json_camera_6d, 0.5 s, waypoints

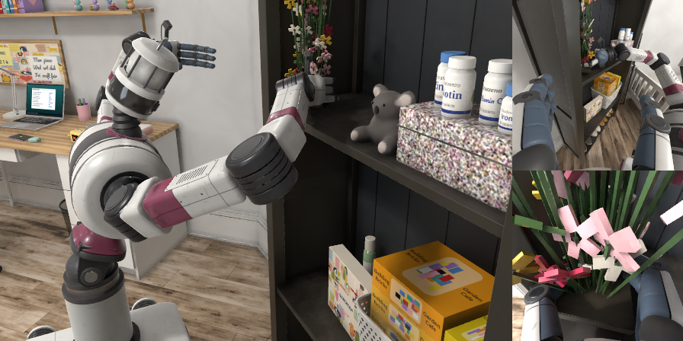R 162 -221 1257, 31 -17 93, 95 2 -31, 47, tips 0 -38 144, 23 27 145, 0 27 145, -23 53 147. L -179 -318 1336, 83 33 -44, -54 34 -77, 126, tips 0 76 145, 23 -74 147, 0 -74 147, -23 -74 147. Camera 1507, -4 -93 -37
{"right": {"position": [0.162, -0.221, 1.257], "rotation": [-0.034, -0.985, -0.169, 0.950, 0.021, -0.313], "gripper": 0.047, "thumb": [0.000, -0.038, 0.144], "index": [0.023, 0.027, 0.145], "middle": [0.000, 0.027, 0.145], "ring": [-0.023, 0.053, 0.147]}, "left": {"position": [-0.179, -0.318, 1.336], "rotation": [0.105, -0.881, -0.460, -0.542, 0.337, -0.770], "gripper": 0.126, "thumb": [0.000, 0.076, 0.145], "index": [0.023, -0.074, 0.147], "middle": [0.000, -0.074, 0.147], "ring": [-0.023, -0.074, 0.147]}}

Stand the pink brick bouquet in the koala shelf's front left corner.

{"right": {"position": [0.162, -0.220, 1.263], "rotation": [-0.036, -0.985, -0.169, 0.949, 0.020, -0.315], "gripper": 0.032, "thumb": [0.000, -0.021, 0.141], "index": [0.023, 0.028, 0.145], "middle": [0.000, 0.028, 0.145], "ring": [-0.023, 0.022, 0.144]}, "left": {"position": [-0.180, -0.318, 1.335], "rotation": [0.105, -0.881, -0.461, -0.543, 0.338, -0.769], "gripper": 0.126, "thumb": [0.000, 0.076, 0.145], "index": [0.023, -0.074, 0.147], "middle": [0.000, -0.074, 0.147], "ring": [-0.023, -0.074, 0.147]}}
